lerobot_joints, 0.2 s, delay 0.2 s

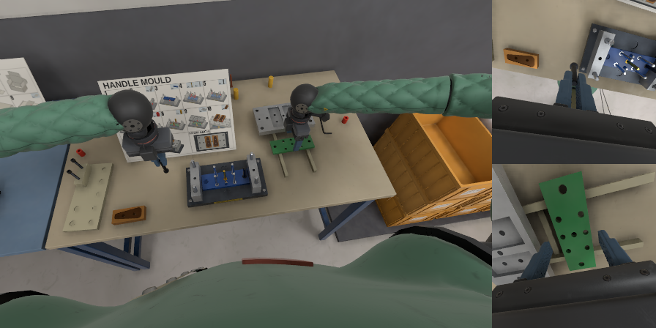R joints 64 55 -97 111 -116 70 -30, 633 -269 910, 1 0 -100, -100 -4 -1, 74. L joints 67 54 -90 134 66 -86 81, 513 176 1060, 0 0 -100, 0 -100 0, 8. Torso joints 912. Base. Head -9 60. Camera 130 -10 1654, 49 -8 -87, -15 -99 0
{"right_j1.pos": 63.9, "right_j2.pos": 54.8, "right_j3.pos": -96.8, "right_j4.pos": 111.3, "right_j5.pos": -116.2, "right_j6.pos": 69.7, "right_j7.pos": -30.0, "right_grip.pos": 67, "left_j1.pos": 66.7, "left_j2.pos": 54.2, "left_j3.pos": -90.4, "left_j4.pos": 134.0, "left_j5.pos": 66.0, "left_j6.pos": -85.7, "left_j7.pos": 80.7, "left_grip.pos": 8, "t1.pos": 912.3, "forward.pos": 0.0, "left.pos": 0.0, "turn_left.pos": 0.0, "pan.pos": -8.8, "tilt.pos": 59.6}

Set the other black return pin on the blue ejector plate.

{"right_j1.pos": 63.9, "right_j2.pos": 54.8, "right_j3.pos": -96.8, "right_j4.pos": 111.4, "right_j5.pos": -116.2, "right_j6.pos": 69.6, "right_j7.pos": -30.0, "right_grip.pos": 67, "left_j1.pos": 66.9, "left_j2.pos": 42.7, "left_j3.pos": -91.0, "left_j4.pos": 130.6, "left_j5.pos": 65.4, "left_j6.pos": -88.5, "left_j7.pos": 88.3, "left_grip.pos": 0, "t1.pos": 913.1, "forward.pos": 0.0, "left.pos": 0.0, "turn_left.pos": 0.0, "pan.pos": -8.8, "tilt.pos": 59.6}
